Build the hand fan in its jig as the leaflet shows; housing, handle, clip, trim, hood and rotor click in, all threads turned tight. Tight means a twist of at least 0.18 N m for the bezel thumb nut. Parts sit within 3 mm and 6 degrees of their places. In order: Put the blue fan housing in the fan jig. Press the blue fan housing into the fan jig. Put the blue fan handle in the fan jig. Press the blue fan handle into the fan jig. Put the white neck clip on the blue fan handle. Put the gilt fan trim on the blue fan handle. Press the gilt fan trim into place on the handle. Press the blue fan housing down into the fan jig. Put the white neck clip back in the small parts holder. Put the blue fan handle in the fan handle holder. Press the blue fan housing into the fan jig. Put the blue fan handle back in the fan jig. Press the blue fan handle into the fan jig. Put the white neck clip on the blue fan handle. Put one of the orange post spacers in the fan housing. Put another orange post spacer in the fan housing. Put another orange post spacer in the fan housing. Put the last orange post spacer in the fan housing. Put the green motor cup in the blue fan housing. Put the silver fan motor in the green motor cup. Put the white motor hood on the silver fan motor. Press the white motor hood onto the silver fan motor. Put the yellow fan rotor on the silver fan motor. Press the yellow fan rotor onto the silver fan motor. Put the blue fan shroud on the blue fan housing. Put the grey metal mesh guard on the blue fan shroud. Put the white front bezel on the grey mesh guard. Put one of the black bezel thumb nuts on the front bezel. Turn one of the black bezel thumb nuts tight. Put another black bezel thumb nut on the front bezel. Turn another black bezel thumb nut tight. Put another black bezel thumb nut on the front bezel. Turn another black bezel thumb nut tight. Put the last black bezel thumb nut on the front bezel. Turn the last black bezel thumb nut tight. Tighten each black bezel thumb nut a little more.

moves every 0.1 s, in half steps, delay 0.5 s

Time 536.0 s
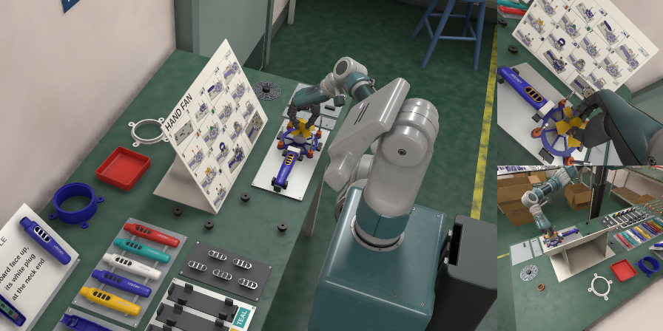C546 R555783568498600498402498520014t515531624i524560625m506559625r490543556l478542551e598730488

Ri499492497m500495498
hold
hold
Rt502525490i497487495m500490495r500499501l501499501
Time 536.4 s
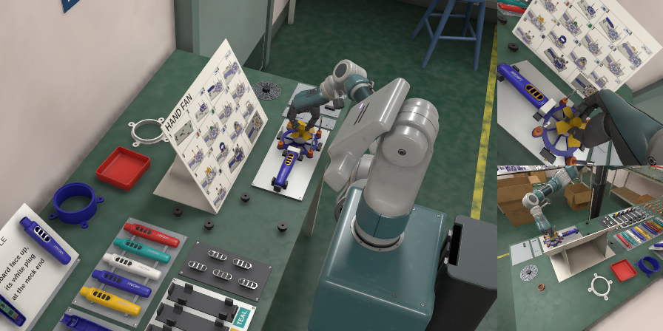C546 R555785569498600498402499520014t515531624i524560625m506559624r490543556l478542551e597731488

R500500496t505540480i496479491m499482491
R500504496t507546473i495475488m499478488r500500501
R500510496499500497500i494474488m500478487r500501500
R501518498t507545473m502477486r500501499l500501499
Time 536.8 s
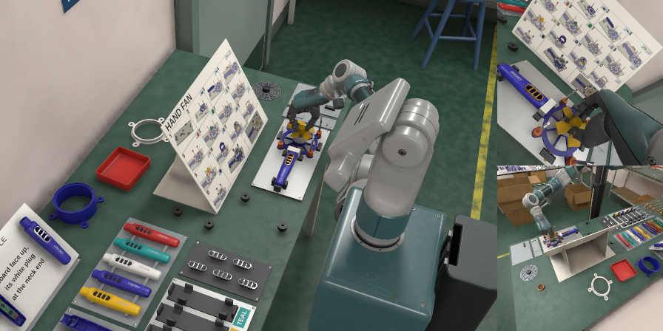C546 R555785569498600498402499520014t515531624i524560625m506559625r490543556l478542551e597731488

R503526497
R504532495i494474487
R504536495
hold
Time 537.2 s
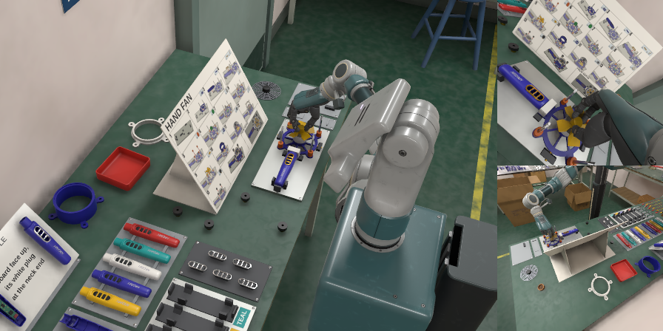C546 R555785568498600498402499520009t515534623i526558625m503558625r490542557l479541552e597731488

hold
hold
R502522496
R499512497
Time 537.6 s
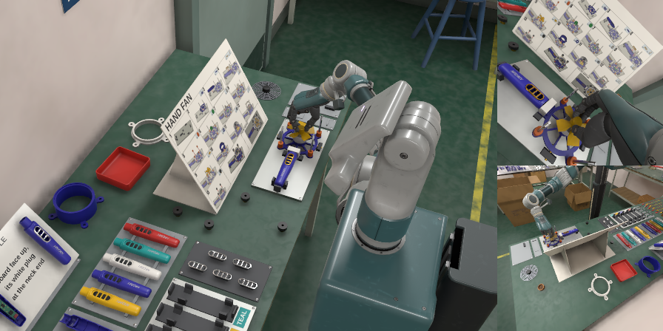C546 R555786568498600499402498520010t515534623i525559625m505558625r490543556l478542551e596731489

R499506497
R499500497
hold
hold
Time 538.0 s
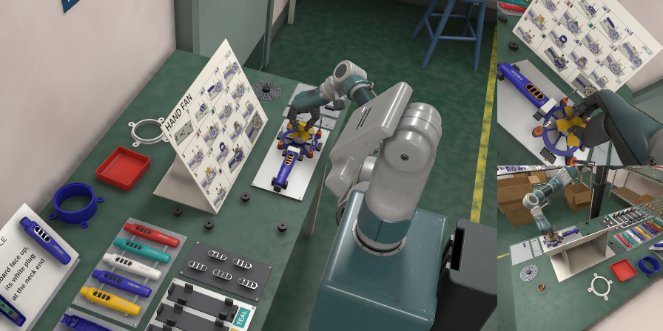C546 R555786568498600499402498520010t515534623i525559625m505558625r490543556l478542551e595730489

hold
Rt506540478i495477490m500480489
R499500497t504533484i496481492m500483491r500501499l500500499
R499496497t503526489i497485494m500487493
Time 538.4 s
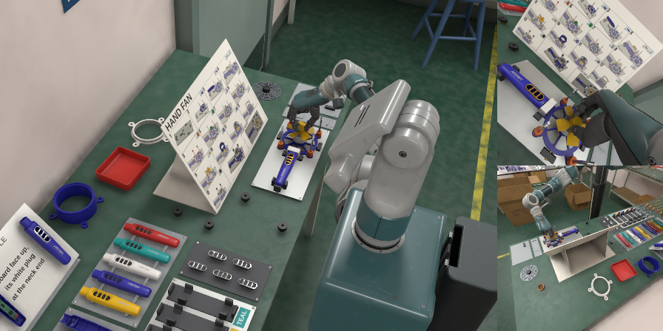C546 R555786569499600498402499520010t515534623i525559625m505558625r490543556l478542551e596731489

R499492497t502518494i497489496m501491496
Rt501514496i497491497m502494497
R499492497t501512497i497492498m502495498
Rt500511497i498493498m501496498
Rt500510497i498494498l500500501
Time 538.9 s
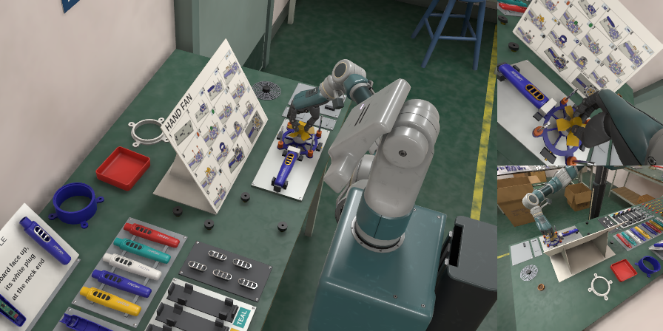C546 R555785568499600498402500520010t515534623i525560626m504558625r490543556l478542551e596731489

Rt500510497m501496498
Rt500509497i498495498m501497498
Rt500508498r500499500l501500500
Rm500497499
